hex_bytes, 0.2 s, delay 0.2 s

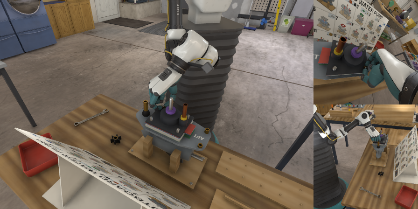R 23 371 463, 0 100 0, -88 0 -48, 2, tips 18 33 106, 18 58 107, 7 43 73, -9 40 64, -22 40 58. Base. Camera 562, 1 61 79, 100 -1 0

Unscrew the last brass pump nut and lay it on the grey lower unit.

7F68077FF7F98186A5FFF7E575785F7DB89686C8008018298017FF8287EE800810800800800
